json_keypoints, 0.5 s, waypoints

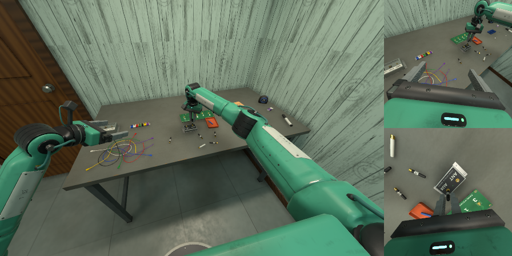R 807 -166 72, 0 1 -100, 57 82 1, 14. L 594 212 244, 69 -53 -49, -64 -76 -8, 110. Camera 139 -17 591, 74 -16 -66, -21 -98 0
{"right": {"points": [806.7, -166.5, 192.1, 796.8, -179.9, 72.0, 816.6, -151.6, 72.2]}, "left": {"points": [510.9, 275.0, 303.6, 552.3, 162.2, 238.8, 635.6, 261.4, 249.8]}}

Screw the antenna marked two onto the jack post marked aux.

{"right": {"points": [806.9, -166.2, 192.0, 802.5, -182.5, 71.9, 810.6, -149.0, 72.1]}, "left": {"points": [510.7, 275.0, 303.5, 552.2, 162.2, 238.7, 635.5, 261.4, 249.9]}}
